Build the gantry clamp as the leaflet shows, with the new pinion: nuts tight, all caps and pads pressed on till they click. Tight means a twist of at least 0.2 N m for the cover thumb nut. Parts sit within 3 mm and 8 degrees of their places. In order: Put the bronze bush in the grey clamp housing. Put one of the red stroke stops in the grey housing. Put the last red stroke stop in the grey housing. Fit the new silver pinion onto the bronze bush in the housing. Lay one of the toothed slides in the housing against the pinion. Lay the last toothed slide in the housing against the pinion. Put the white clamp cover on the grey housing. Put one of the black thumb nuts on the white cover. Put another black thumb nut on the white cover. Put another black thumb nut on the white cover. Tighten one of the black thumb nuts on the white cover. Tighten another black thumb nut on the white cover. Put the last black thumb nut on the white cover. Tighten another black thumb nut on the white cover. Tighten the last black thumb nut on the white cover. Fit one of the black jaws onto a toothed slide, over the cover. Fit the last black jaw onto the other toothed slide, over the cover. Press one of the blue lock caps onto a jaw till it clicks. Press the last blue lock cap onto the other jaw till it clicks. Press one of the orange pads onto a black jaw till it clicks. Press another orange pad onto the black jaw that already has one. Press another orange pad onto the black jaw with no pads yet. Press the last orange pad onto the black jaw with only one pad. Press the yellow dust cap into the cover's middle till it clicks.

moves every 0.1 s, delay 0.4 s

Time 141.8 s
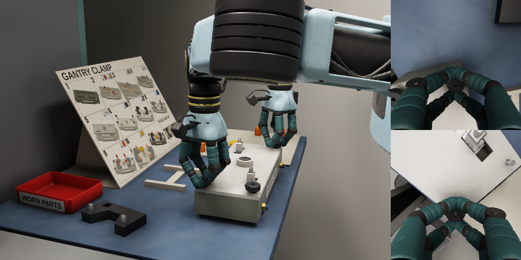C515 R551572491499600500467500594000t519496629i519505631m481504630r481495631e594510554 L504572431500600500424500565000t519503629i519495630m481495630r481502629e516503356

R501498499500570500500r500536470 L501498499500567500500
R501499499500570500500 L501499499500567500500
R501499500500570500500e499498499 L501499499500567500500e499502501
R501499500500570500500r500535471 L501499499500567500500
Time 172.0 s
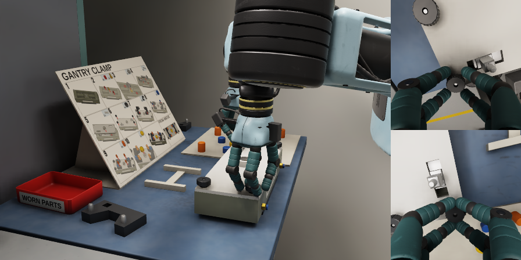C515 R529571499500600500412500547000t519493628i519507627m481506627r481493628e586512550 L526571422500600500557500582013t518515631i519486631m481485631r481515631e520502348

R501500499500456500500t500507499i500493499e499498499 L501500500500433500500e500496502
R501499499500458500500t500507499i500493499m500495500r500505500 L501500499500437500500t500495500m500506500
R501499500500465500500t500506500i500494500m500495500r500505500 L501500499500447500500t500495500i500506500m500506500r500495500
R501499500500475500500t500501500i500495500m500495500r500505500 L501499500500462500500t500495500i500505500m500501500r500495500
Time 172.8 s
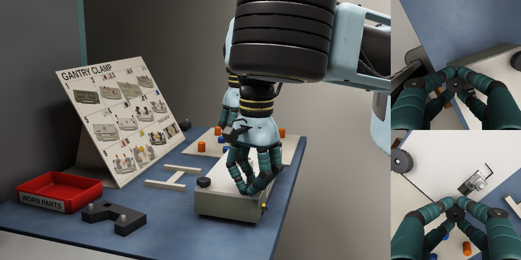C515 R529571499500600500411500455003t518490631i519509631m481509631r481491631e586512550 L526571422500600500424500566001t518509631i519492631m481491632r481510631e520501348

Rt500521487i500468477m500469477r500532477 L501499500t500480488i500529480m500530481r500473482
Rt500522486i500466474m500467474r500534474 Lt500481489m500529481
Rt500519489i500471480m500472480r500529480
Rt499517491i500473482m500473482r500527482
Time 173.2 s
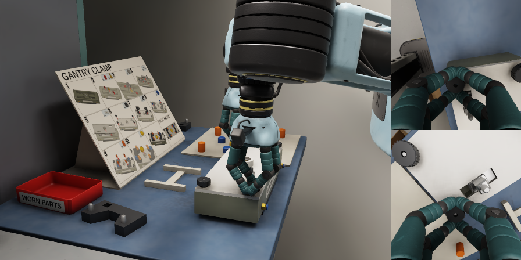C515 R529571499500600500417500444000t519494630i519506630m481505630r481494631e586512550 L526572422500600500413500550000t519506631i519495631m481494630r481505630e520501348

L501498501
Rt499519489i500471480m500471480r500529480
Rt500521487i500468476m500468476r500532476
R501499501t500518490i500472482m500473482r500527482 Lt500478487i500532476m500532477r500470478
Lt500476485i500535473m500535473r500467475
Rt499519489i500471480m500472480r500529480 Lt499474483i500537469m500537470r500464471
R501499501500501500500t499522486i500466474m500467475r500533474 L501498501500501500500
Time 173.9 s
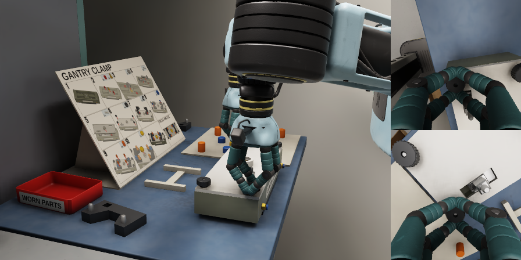C515 R529571499500600500417500444000t519495629i519505630m481505630r481495630e586512550 L526572422500600500413500550000t519505630i519495631m481495630r481505630e520501348

R501499501500510500500t499524484i500463470m500464471r500536470 L501498501499508500500
R501498501500523501500 L501498501499519500500t500475483
R501498501500542501500 L501498501500534500500
R501498501500558501500 L501498500500547500500e500500500
R501498501500569500500 L501498500500556500500
R501498501499573500500 L501498500500560500500
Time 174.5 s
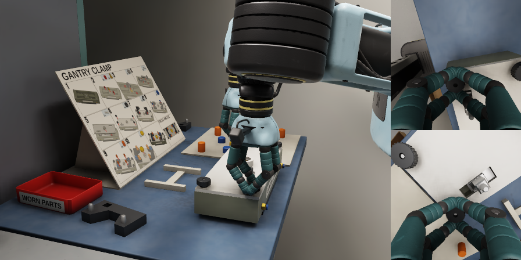C515 R529572499500600500415500447000t519495629i519505630m481505630r481495630e586512550 L526572422500600500415500552000t519505630i519495631m481496630r481505630e520501348

R501498501499575500500e499497499 L501498500500561500500
R501498500500575500500m500466472r500534472 L501498500500561500500
R501499500500575500500 L501498500500561500500
R501499500500574500500 L501498500500561500500
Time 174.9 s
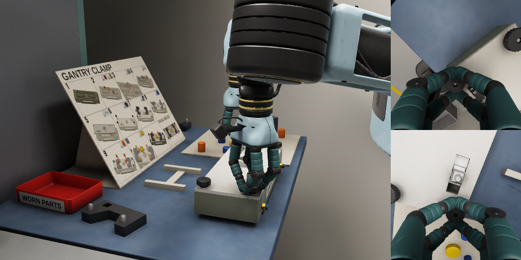C515 R529571499500600500401500514000t519495629i519505630m481505630r481495630e586512550 L526571423500600500457501590000t519505630i519495631m481496630r481505630e520501348

R501499500500574500500r500535471 L501498500500561500500e501499499
R501498500500574500500e499497499 L501498500500561500500
R501498500500575500500 L500498500500561500500
R501499500500575500500 L500498500500561500500
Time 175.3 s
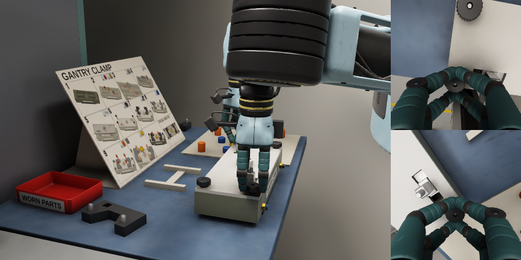C515 R529571499500600500440500580000t519495629i519505630m481504630r481496630e586511550 L527572423500600499520501598000t519505630i519495631m481496630r481505630e519502348

R501499500500575500500 L500498501500561500500
R500499500500574500500e499497499 L500498501500561500500
R500499500500574500500m500465471 L500498501500561499500
R500499500500574500500 L500498501500561499500
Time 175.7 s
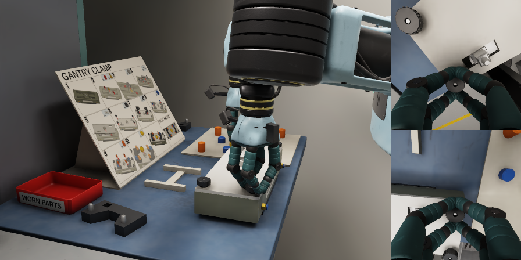C515 R529571499500600499535500594000t519495629i519505630m481503630r481497629e586511550 L527572422500600499585501552000t519505630i519495631m481496630r481505630e519502348

R500499501500575500500r500533472 L501498501500561500500e500500500
R501499501500575500500 L501498501500561500500
R501499501500574500500 L501498501500562500500
R501499501500573500500t500524484 L501498501500561500500
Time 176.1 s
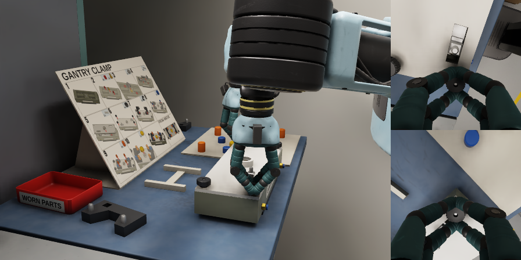C515 R529572499500600500595500532000t519495629i519505630m481504630r481498629e586511550 L527572422500600500598500482000t519505630i519495630m481496630r481505630e519503348

R501499501499564500500t500519488i500470478m500470477r500527479e499497499 L501498501500553500500t499480488i500531477m500530478r500470479e500499501
R501499501499551500500t500505496i500488492m500488491r500509493 L501498501500542500500t499494496i500513492m500512492r500488493
R501498501500523500500t500493501i500506500m500506500r500491501 L501498501500519500500t499507501i500494500m500493500r500505500
R501499500500494500500t499491502i500510501m500509501r500487503 L501498501500495500500t500509501i500490500m500490501r500509501
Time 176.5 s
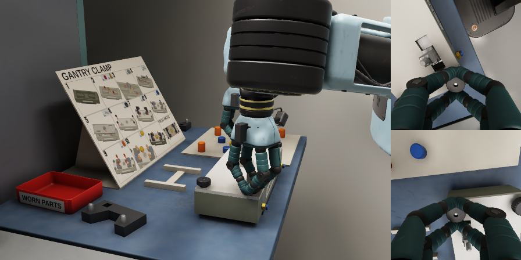C515 R529572499499600500585500447000t519495629i519505630m481505630r481497629e586511550 L527572422500600500561500421000t519505630i519495630m481496630r481505630e519504348

R501498500500465500500m500510502 L501498501500470500500i500491501
R502499500500444500500i500508502m500509502r500489503 L501499500500453500500t500506501i500492501m500493501r500507501
R501500500500432500500i500504501r500496501 L501500499500444500500t500502500i500497500r500503500e500498501
R501500499500427500500i500501500m500501500r500499500 L501500499500441500500i500499500m500499500r500501500
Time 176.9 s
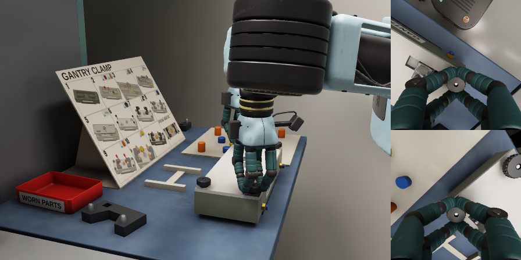C515 R529572499499600500548500412000t519492629i519507630m481506629r481496628e586510550 L526571423500600500523500403000t519508630i519493630m481493630r481508630e519504348

R501499499500426500500 L501500499500440500500
R501499500501426501500e500499500 L501500500500439500500
R501499500501426501500 L501499500500439500500e500497501
R501499500500426501500 L501499500500439501500
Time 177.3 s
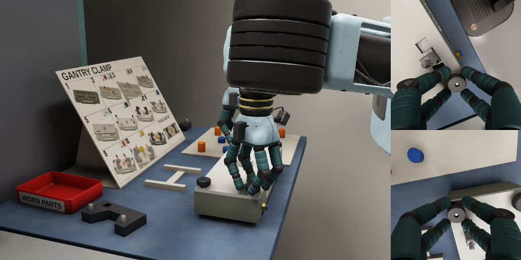C515 R529571499500600499591500459013t518486631i519515631m481516631r481485631e586511550 L526571423500600500570500428014t519515631i519485631m481485631r481515631e519504348

R501499499500426500500 L501499500500439501500
R501500500500426500500 L501500500500439500500
R501500500500425501500 L501500500500439500500e500497500
R501500500500425501500 L501500499500439500500
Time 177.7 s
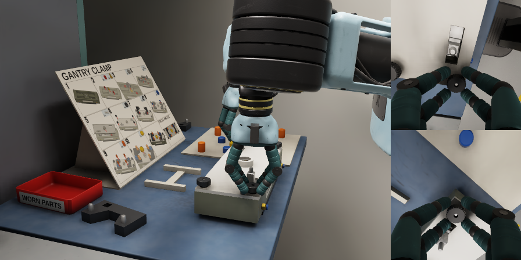C515 R529571499500600500594500535013t518486631i519515631m481515631r481485631e586511550 L526571423500600500599500484013t519515631i519485631m481485631r481515631e519503348

R502499500500426501500e499499499 L501499499500439501500
R502499500500426500500 L502499500500439501500
R501499500500426500500 L501499500500439501500
R501500500500426500500 L501500500500439500500
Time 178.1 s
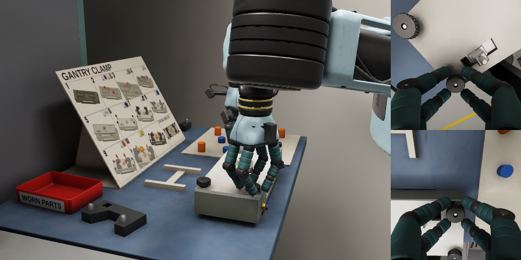C515 R529571499500600500532500595013t518486631i519515631m481515631r481485631e586511550 L526571423500600500584500554013t519515631i519485631m481485631r481515631e519503348

R500500500500426501500 L501499500500439500500e501497500
R501500499500426501500t500504500i500497500m500496500r500504500e499499499 L501499500500439500500t500497500i500503500m500503500r500497500
R501499499500425501500t500505500i500495500m500495500r500505500 L501499500500439501500t500496500i500504500m500505500r500496500
R501499500500426500500t500505500m500495500r500505500 L501499499500440500500t500496500i500504500r500495500
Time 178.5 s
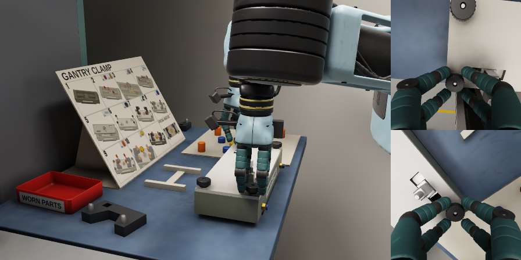C515 R529571499500600500438500578013t518486631i519515631m481515631r481485631e586511550 L526571423500600500518500598013t519515631i519485631m481485631r481515631e519502348

R501499500501436500500t500505500i500495500m500495500r500505500 L501500499500447500500t500496500i500504500m500505500r500495500
R501500500501449500500t500505500i500495500m500495500r500505500 L501500500500457500500t500496500i500505500m500505500r500495500
R501500500500467500500t500499500i500495500m500495500r500505500 L501500500500473500500t500496500m500505500r500495500
R501500501500483500500t500502499i500496499m500496499r500504499 Lt500495500i500505500m500499500r500495500
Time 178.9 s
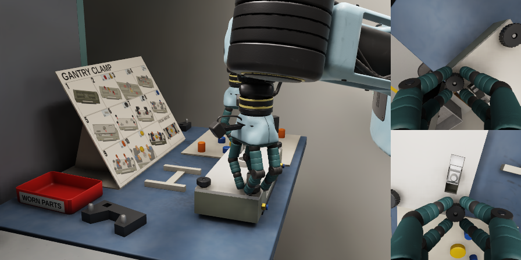C515 R529571499499600499400499500006t518490631i519512631m481512631r481488631e586512550 L526571423500600500447500585008t519512631i519488631m481488631r481512631e520501348

Rt500513493i500480489m500481490r500521489 L501500500500495500500t500497499i500505498m500506498r500495498
Rt500521488i500470480m500471480r500530479 Lt500487493i500521489m500522488r500479489
Rt500523485i500466475m500467475r500534474 Lt500480488i500531480m500533480r500470480
Rt500524484i500464472m500465472r500535472 Li500529481m500530480
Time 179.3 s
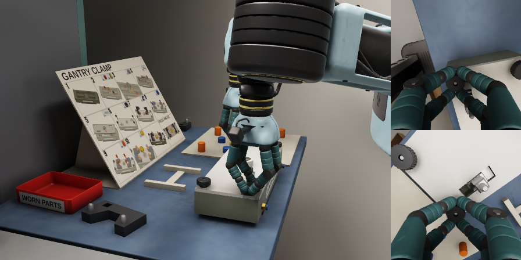C515 R529571499500600500414500449000t519494631i519509632m481508631r481492632e586512550 L526571423500600500415500553000t519508631i519492631m481492631r481508631e520501348

Rt499520487i500469477m500470477r500530477 L501499501
R500498500500501500500t499523485i500465472m500465472r500534472 L501499501500501500500
R500498500500510500500t499522486i500466473m500467474r500532474 L501499501500509500500
R500498500500523500500t499517490i500472480m500473481r500526481 L501500501500519500500t499480488i500531477m500532477r500469477
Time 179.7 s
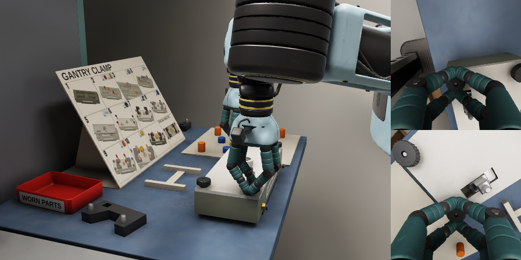C515 R529572499500600500417500444000t520498628i519504630m481504630r481497629e586512550 L527571422500600500413500550000t519505630i519495630m481495631r481505631e520501348

R500498500500542500500t499520488i500468476m500470477r500529478e499497499 L501500501500534500500t499480487i500532475m500535473r500466474e499500501
R500499500500558500500t499522485i500465472m500466473r500532474 L501500501500548500500t499478485i500535471m500536470r500465471
R500499500500569500500t499524484i500463470m500465471r500533472 L501500501500557500500
R500499500500573501500 L501500500500561500500i500536470e500500500
R500499500500575501500e500499500 L501500500501561500500
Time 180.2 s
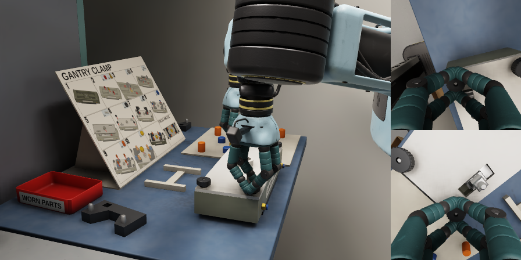C515 R529571499500600500412500453000t519498629i519505630m481504630r481497629e586512550 L527571422500600500418500557000t519502629i519496630m481496630r481503630e520501348

R500499500500575501500 L501500500501562500500
R500499500500575500500 L501500500500561500500
R500499500500575500500e500497500 L500500500500561500500
R500499500500575500500 L500500500500561500500r500465470
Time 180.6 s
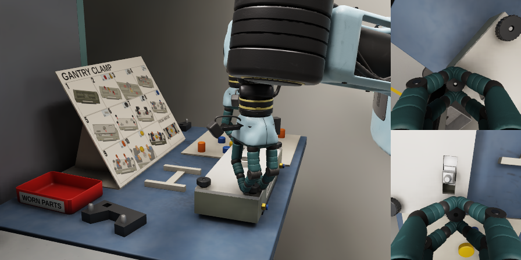C515 R529571499500600500407500536000t519497629i519506631m481504630r481498629e586512550 L527571423500600499475501597000t519501628i519495631m481497630r481503630e520502348

R500499500500575500500 L500500500500561500500t499482488i500538469e500501500
R500499501500575500500m500464470 L500500501500561500500
R500498501500575500500i500464470r500532474 L500500501500561500500m500534471
R500499501500575500500 L500500501500561500500i500539468
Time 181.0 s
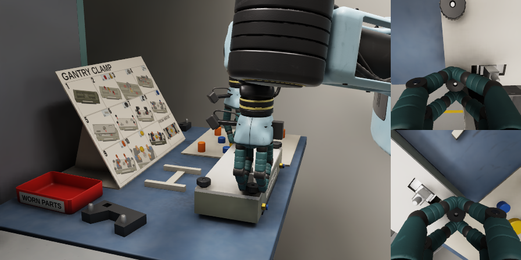C515 R529571499500600500469500595000t519497629i519506631m481505630r481498629e586512550 L527571423500600500546500589000t519499627i519494631m481498630r481504630e520502348

R500499501500575500500e500497499 L500500501500561500500i500539467e499502499
R501499501500575500500m500463469 L500500501500561500500
R501499501500575500500 L500500501500561500500e500499500
R501499501500575500500 L500500501500561500500
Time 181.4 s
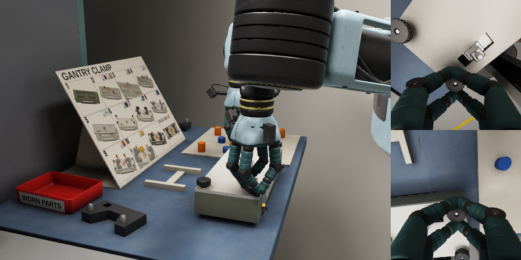C515 R529571499500600500554500584000t519498629i519506631m481505631r481499628e586511549 L527571422500600499593500536000t519499627i519493632m481498629r481505631e519503348

R502499501500575500500 L500500501500561500500r500461468
R502499500500574500500e500497500 L501500501500561500500m500531473
R502499500500573500500r500530475 L501500501500561500500m500531474
R502499500500564500500t499517489i500468476m500468476r500524482 L501499501500553500500t499487492i500534475m500525481r500467476
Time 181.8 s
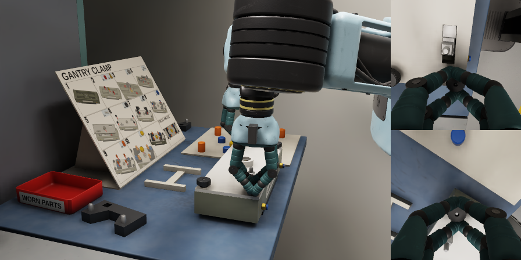C515 R529571499500600500598500521000t519498629i519507631m481506631r481500628e586511549 L527571422500600500596500473000t519499627i519492632m481498629r481506631e519503348

R502499499499551500500t499503497i500486491m500486490r500506495 L501499501500542500500t499500499i500516489m500506495r500485490e500498501
R502499499499523500500t499490502i500504499m500503498r500489503 L501499501500519500500t499513504i500497498m500488503r500503498
R501499499500494500500t499488502i500508500m500506499r500485504 L501500501500495500500t499514505i500493499m500485504r500506499
R501499500500465500500e500498500 L501500500500471500500t499512504
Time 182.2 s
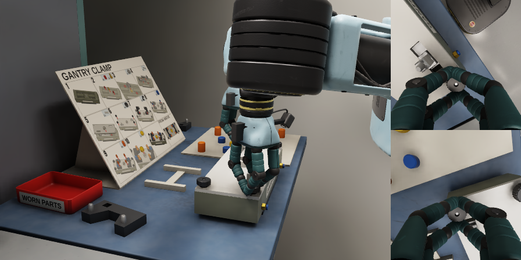C515 R529571499500600500571500430000t519498629i519507631m481507632r481500627e586510550 L526572422500600500546500411000t519499627i519492632m481501628r481507632e519504348

R500500500500444500500t500494502i500507501r500490503 L501500500500454500500t500508502m500490502
R501500500500432500500t500498501r500496501 L501499500500444500500t500503500
R501499500500427500500i500501500r500499500 L501499500500440500500t500501500m500498500
R501499500500426501500 L501500499500439500500t500499500e500497500
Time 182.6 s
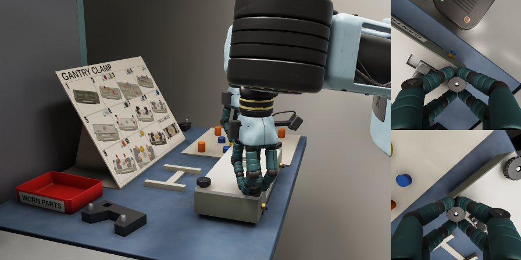C515 R529571499500600500555500416006t519489630i519511630m481511631r481491630e586511550 L526572423500600500529500404006t519511630i519489631m481491630r481512631e520504348

R501499500500426501500 L501500499500439500500
R501500500500426501500 L501500500500439500500
R501500500501426500500e498500499 L501499500500439501500
R501500500501425500500 L501499500500439501500
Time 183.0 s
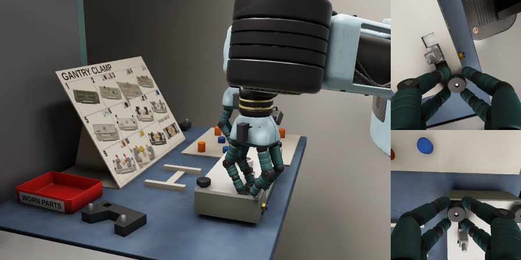C515 R529571499500600500595500469014t519485632i519515631m481514631r481485631e586511550 L526571423500600500576500435014t519516631i519485631m481485631r481514631e519504348

R501499499500425500500 L501499499500439501500
R501499499500426500500 L501500499501439500500e501499500
R501499500500426500500 L501500500501439500500
R501500500500426501500e499499499 L501500500500439500500
